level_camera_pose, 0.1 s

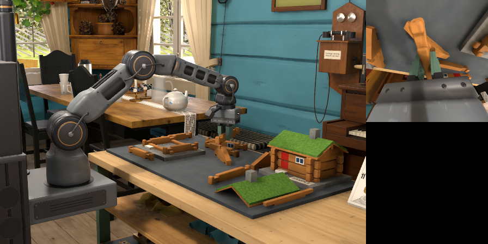R 157 382 1723, 0 100 0, -88 1 47, 17. Base. Camera 487, 0 19 98, 100 0 0
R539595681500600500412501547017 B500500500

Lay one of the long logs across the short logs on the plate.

R531595689500600500403500523000
